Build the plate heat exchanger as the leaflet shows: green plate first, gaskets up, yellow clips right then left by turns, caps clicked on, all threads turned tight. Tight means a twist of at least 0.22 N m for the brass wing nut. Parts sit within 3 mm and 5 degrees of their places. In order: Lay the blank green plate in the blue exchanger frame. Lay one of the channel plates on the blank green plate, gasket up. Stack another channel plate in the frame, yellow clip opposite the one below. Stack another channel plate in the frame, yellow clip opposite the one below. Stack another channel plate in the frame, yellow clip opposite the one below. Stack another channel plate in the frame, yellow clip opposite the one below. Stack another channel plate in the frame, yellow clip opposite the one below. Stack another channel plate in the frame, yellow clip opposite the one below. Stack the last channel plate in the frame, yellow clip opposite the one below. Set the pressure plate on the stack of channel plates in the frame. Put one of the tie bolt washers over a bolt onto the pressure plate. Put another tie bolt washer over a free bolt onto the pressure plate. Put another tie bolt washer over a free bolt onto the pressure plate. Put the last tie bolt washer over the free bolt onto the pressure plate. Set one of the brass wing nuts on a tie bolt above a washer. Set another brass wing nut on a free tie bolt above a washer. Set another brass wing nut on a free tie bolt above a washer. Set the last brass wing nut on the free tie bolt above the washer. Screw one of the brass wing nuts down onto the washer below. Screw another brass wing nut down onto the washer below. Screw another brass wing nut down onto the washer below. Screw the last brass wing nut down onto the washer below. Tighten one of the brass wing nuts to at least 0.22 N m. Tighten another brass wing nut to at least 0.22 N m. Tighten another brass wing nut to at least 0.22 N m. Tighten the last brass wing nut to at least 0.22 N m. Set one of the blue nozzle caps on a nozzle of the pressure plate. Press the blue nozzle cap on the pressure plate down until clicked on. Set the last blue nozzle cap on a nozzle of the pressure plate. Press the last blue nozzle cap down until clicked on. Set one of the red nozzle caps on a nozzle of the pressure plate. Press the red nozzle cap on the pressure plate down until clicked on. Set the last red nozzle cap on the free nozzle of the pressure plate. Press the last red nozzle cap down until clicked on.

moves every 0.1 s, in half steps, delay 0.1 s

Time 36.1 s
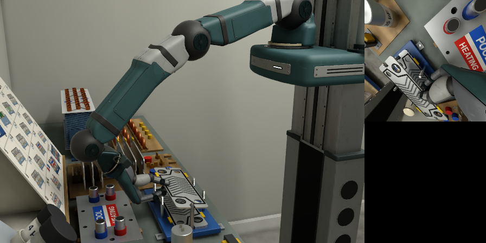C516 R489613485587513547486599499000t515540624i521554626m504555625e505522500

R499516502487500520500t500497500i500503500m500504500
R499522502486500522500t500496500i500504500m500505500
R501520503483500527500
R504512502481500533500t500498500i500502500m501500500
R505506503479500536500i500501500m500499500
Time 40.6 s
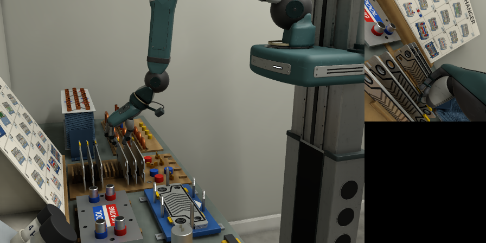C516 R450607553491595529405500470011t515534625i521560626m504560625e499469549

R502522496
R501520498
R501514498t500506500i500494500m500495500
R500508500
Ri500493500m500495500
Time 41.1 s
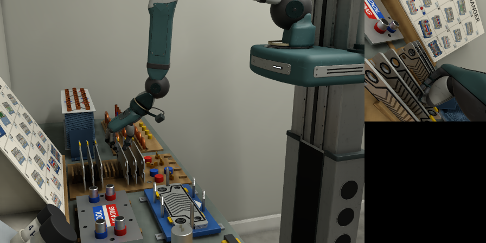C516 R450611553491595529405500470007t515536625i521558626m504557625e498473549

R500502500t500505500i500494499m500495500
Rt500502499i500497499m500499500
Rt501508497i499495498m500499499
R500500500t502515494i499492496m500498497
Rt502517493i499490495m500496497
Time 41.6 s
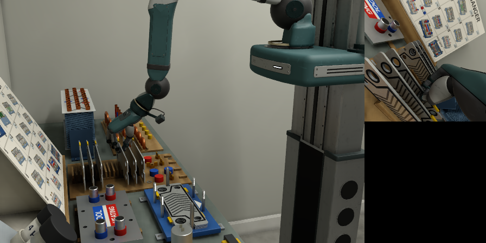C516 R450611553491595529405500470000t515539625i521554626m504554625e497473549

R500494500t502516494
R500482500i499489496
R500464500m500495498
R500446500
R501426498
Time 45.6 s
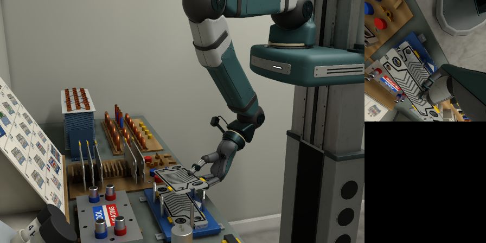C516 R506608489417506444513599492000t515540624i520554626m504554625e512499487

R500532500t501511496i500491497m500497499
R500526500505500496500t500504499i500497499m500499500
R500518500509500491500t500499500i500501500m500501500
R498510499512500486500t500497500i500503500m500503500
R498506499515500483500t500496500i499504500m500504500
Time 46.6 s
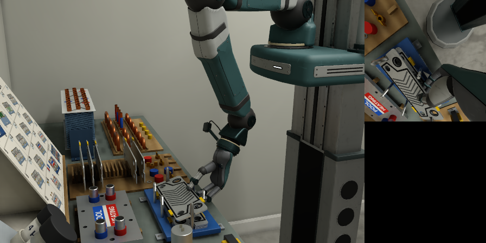C516 R506619489422534447534594510009t515535624i519559626m504559625e513494488

R499508497524500472500
R505504498521498477500
R512504502515496483500
R512504502513498484500m500500499
R506504501513500484500
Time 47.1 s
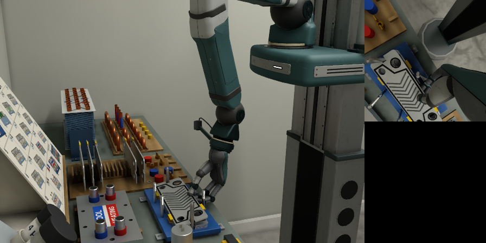C516 R508621489432557454551582526009t515535624i519559626m504559625e515482488

R503504499515500485500i501500500m500499500
R503504499515498485500
R503504499512498486500i501502500
R501504498510500489500i500504501
Ri500505501
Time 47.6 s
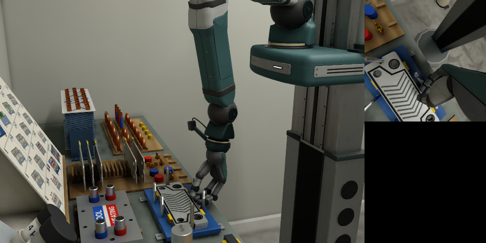C516 R509623489440570461561572535007t515535624i520555624m504558625e516478489

Ri500507502
Ri500508502
Ri499509502
R500500500i499509502
R502486501i499510503
R502466501i501502500m500501500
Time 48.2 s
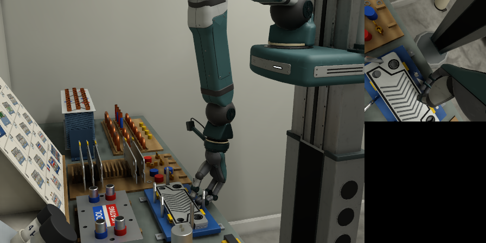C516 R509623489441571462562570536010t515535624i519562626m504558625e516477489

R501432503500502500500i502497499
R495410504498510499500
R474416511493534501500i501497500
R450440519487558502500m500501500
R433458524485572503500
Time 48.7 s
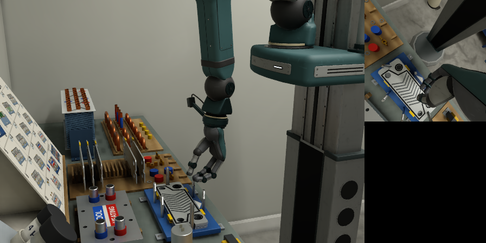C516 R506605491435570470566571524010t515535624i521560626m504559625e521461495

R428466526482578504500
R428468526480578503500
R427470527480576503500t500499500i500501500
R424472528480576503500
R426478534478576502500
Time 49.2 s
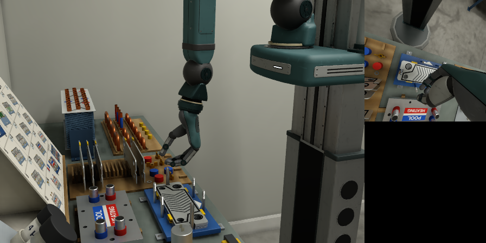C516 R488596499425566507561572467010t515534624i521560626m504559625e519453506

R425484535478576502500
R425490540477576501500
R424492542476576503500
R425494544475574505500
R424492546475574505500
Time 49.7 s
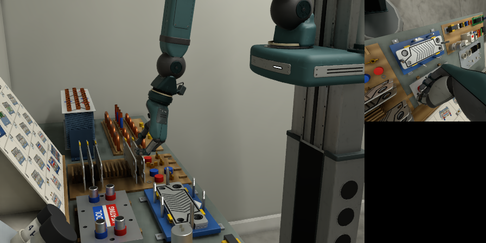C516 R469593510441570540521561424011t515534624i521560626m504559625e514452517

R421492547473572504500
R421492547470572505500
R423494548469572507500
R422492550469572507500
R421492551467572507500
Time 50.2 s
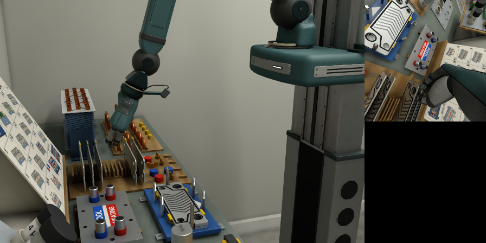C516 R451592522468580551465540415011t515534624i521560626m504559625e509455527

R420498553466570509500
R420508553466570509500
R421528551463568510500
R425544549463564510500
R435556543468556510500
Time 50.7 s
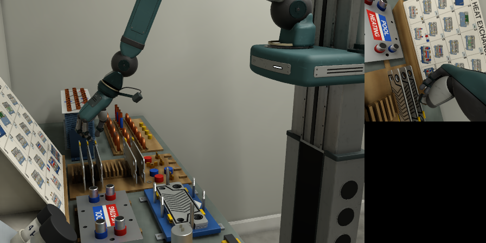C516 R431595535490593537418513445011t515534624i521560626m504559625e502463537

R448554536472544510500
R464542526482530509500
R478528516488518505500
hold
R497504501
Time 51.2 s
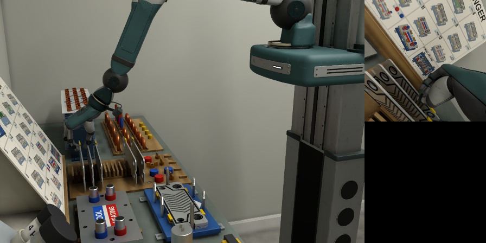C516 R421606541494598521404500471011t515534624i521560626m504559625e496477542

R500500500499500502500
hold
R502500501500500500500
R500502500
R501506498
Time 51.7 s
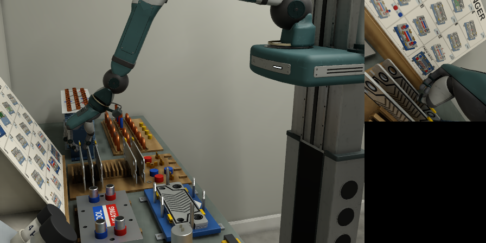C516 R421606541493598521404500471011t515534624i521560626m504559625e496478542

R502512496
R500516496
R500520496
R501518498
R503514499t501505500i500494500m500496501
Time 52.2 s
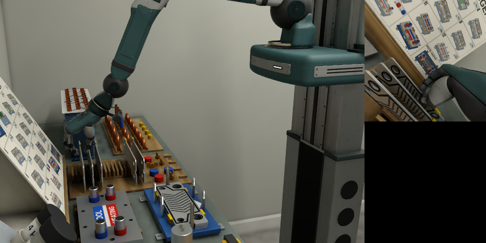C516 R421610540494598521404500471011t515534624i521560626m504559625e495480542

R500508500500500500500
Rt500505500i500493499m500495500
Rt500505500i500494499m500494499
Rt500502499i500497499m500499499
Rt501508497i499495498m500498499
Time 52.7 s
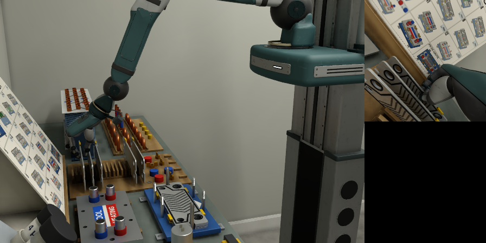C516 R421611540494598521404500471001t515538625i521554626m504554626e494482542

Rt502514494i499491496m500497498
Rt502516494i499490496m500495498
R500492500
R500478500i499490496
R500458500
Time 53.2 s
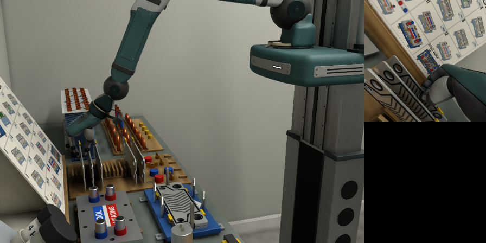C516 R421610540494598521404500471000t515539624i521553625m504554625e494482542

R500442500
R500418500
R500394500
R520396483498500487500
R551426459497498467500
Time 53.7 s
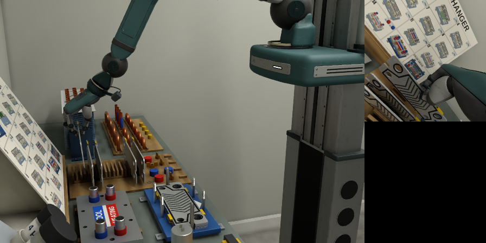C516 R421591540494598521404500471000t515539624i521553625m504554625e499468542

R575462433496498451500
R587488419497498440500
R594502414502496436500
R598506411505496435500
R599512410509496435500
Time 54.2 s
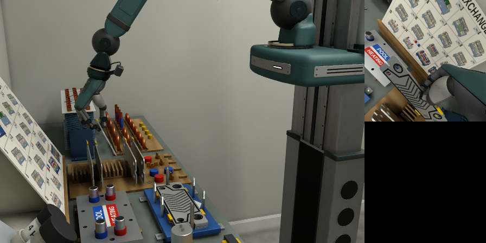C516 R443584523537591520415541469000t515539624i521553625m504554625e506458534

R600522408514494435500
R596536410518494435500
R594550414524494436500
R593564417528492438500
R590574423531490440500
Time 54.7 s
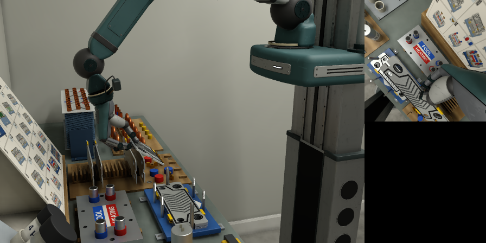C516 R469590500577554533451584476000t515539624i521553625m504554625e502472517

R580572433532490447500
R570562444532490456500
R553544460526492468500
R534530477517494480500
R518514491
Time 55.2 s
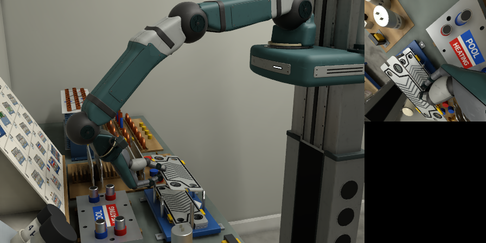C516 R487604485587512549489599497000t515539624i521553625m504554625e503511500

R505506498502500496500
R499500502
hold
hold
hold
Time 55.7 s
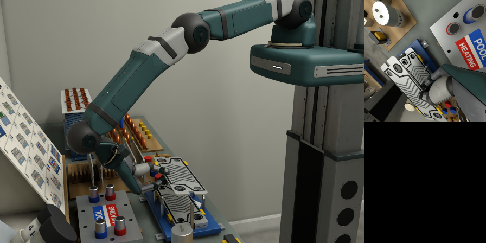C516 R489605485587508549491600499000t515539624i521553625m504554625e505518499

R502508501499500502500
R502518501495498504500
R502526501
R500530500
R502532501
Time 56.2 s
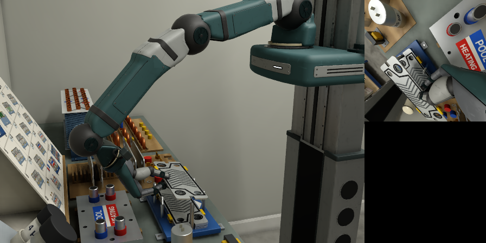C516 R489609485586511550489599497000t515539624i521553625m504554625e505518499

R502530501499500502500t501511496i499492497
R502522501495500509500t500504499i500497499m500499499
R502514501492500516500t500499500i500501500m500501500
R500510500488500519500t500497500i500503500m500504500
R499514502488500519500t500497500i500504500m500504500
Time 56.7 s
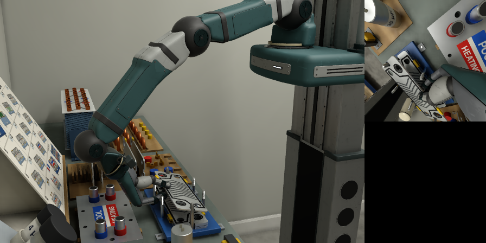C516 R489615485585519549482598493002t515538624i521554626m504555625e505519499

R499516502488500519500
R499514502487500520500t500499500
R500510500487500520500
R500506500487502520500
R492504498491502518500
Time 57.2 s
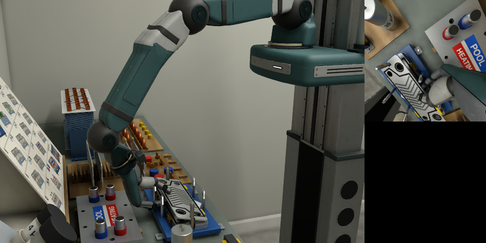C516 R489619485580538546466593483008t515536624i521558626m504558625e504506499

R486502497490502515500
R488504498490500515500
R494504499489500517500i500499499
R497502501489500517500
R499502502489500517500
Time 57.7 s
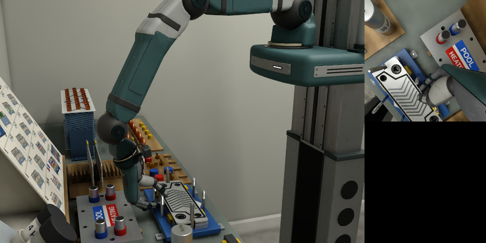C516 R486621484574553542453585475008t515536624i521558625m504558625e504497499

R497502501492500516500
R498502499494502512500i500501500m500501500
R500502500496500507500
R500500500498500504500t500499500
R500500500
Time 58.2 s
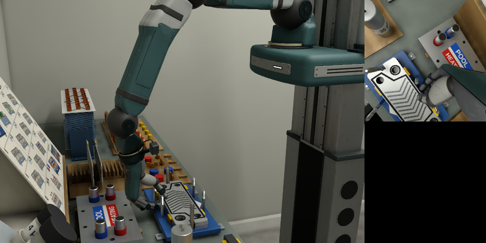C516 R486622484568563538445578470008t515536624i521558625m504559625e504491500

hold
R500498500
R500486500498500504500
R499470502496500507500
R496440503491500513500
R494418511487500520500t500499500i500501500
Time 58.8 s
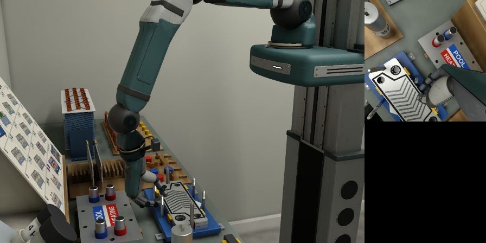C516 R485619484566565537442576470009t515535624i521559625m504559625e505487500

R481416544483500529500
R470430584479500536500
R461446610481500540500
R459456618485500542500
R458464620491500543500
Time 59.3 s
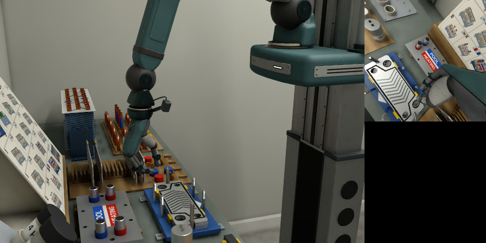C516 R479602498546585525425552460011t515534624i521560625m504559625e509462514

R459470618496500543500
R455486621501504541500
R453504624503508538500
R453524624507512535500
R453536620508512531500
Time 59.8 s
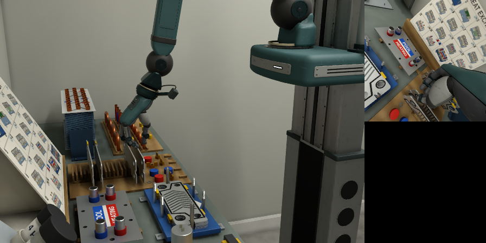C516 R467597527513597522410521461011t515534624i521560625m504559625e508454534

R457538608508512527500
R462536595508510524500
R473526569507508517500
R483518545505504512500
R492508520
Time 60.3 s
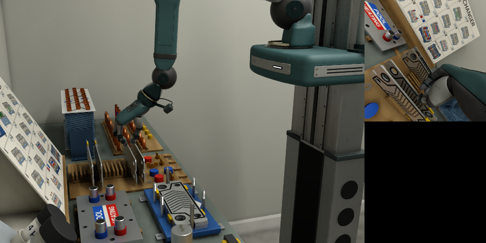C516 R457605552494596528404502471011t515534624i521560625m504559625e501465548

R498504508
hold
R501502503500500500500
hold
R501506498
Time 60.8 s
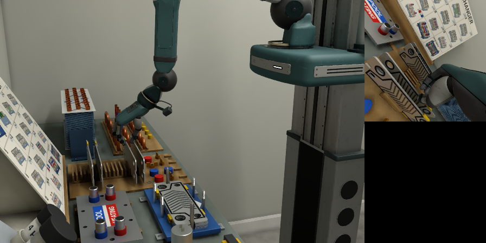C516 R456606555491595529404500471011t515534624i521560625m504559625e500467550

R501512498
R501518498
R501522498
R501518498
R501514498t500504500i500497500m500495500
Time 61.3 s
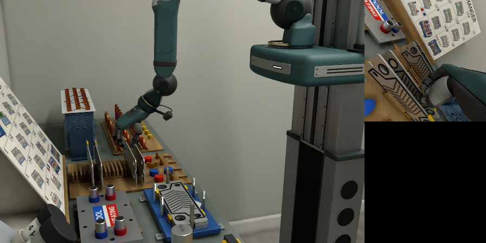C516 R456610555492595529404500471011t515534624i521560625m504559625e499470550

R498508499
Rt500504500i500497500m500495500
R500502500t500504500i500496500m500495500
Rt501500500m500498500
Rt500499500i500496500m501500499
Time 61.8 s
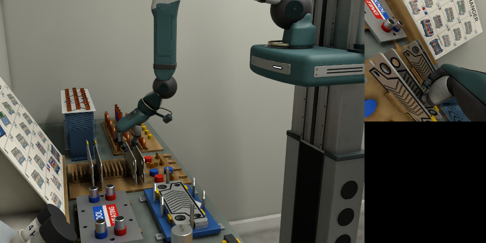C516 R456611555491595529404500471002t515538624i521555625m504554626e498472550

Ri500496500
Rt500505499i500499500m500497499
R500494500t501511497i500497498m500495499
R500480500t502517494i499493496m500494498
R500462500t502516494i499491496m501494497
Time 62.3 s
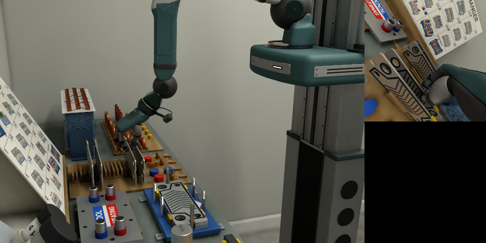C516 R456611555492595529404500471000t515538624i521553625m504553625e498472550

R500444500m501493497
R500422500
R501396498
R506392485507486499500t501514495
R513412457522464500500
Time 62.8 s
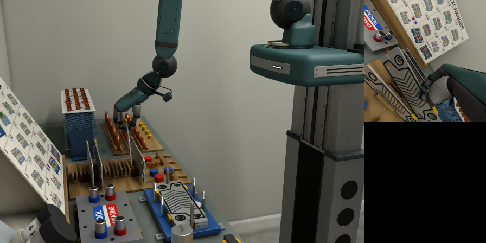C516 R456592554491595529404500471000t516539624i521553625m505552625e506457549

R519440433533444501500
R518460422538434504500
R521472421540430505500
R525478421541430508500
R530484421541432508500
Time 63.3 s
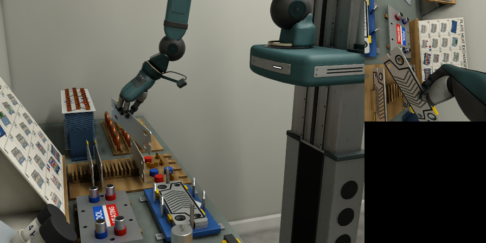C516 R460578538468582547431514429000t516539624i521553625m505552625e516444539

R535492424542432511500
R540502428541432512500
R545510431540432514500
R549516433542432515500
R551520436541432517500
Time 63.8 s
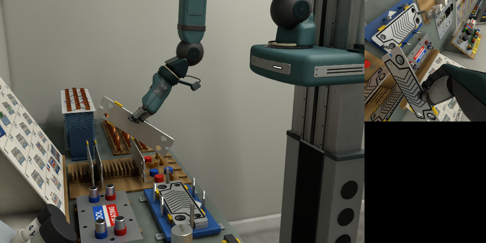C516 R468577520432560543479540411000t516539624i521553625m505552625e519443527

R553524437540434519500
R553526437539434520500
R553530442540434523500
R556534448541434526500
R562542455540434527500
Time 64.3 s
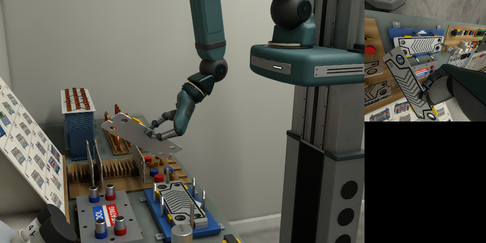C516 R480583503407534511517569430000t516539624i521553625m505552625e516452513

R565550462539436529500t499514495m500494496
R569558468538438531500
R570564473540438532500
R569564480537440533500
R562558485532448530500
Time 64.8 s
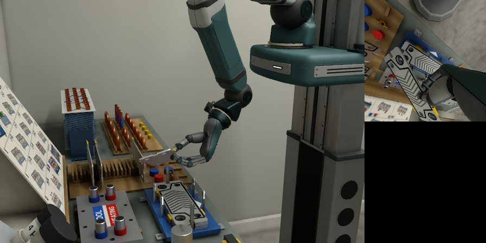C516 R497596493407513465523593472000t516539624i521553625m505552625e511476496

R548544486524460524500
R531530492517472515500
R519516494511484510500
hold
hold
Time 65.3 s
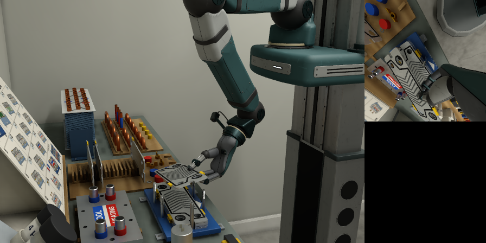C516 R507604489418506443512599493000t515539624i521553625m505551624e512496488

R500500500
hold
R500494500500500500500
R499482502499500502500
R499478502497500505500
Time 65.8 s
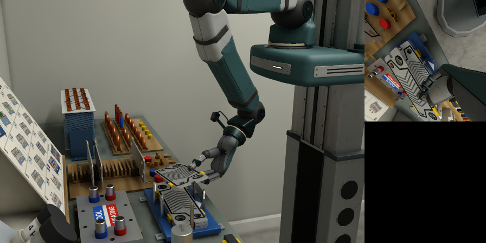C516 R507603489418506443512599493000t515539624i521553625m505551624e512496487

R499484502493500510500
R499492502492500511500
hold
hold
hold
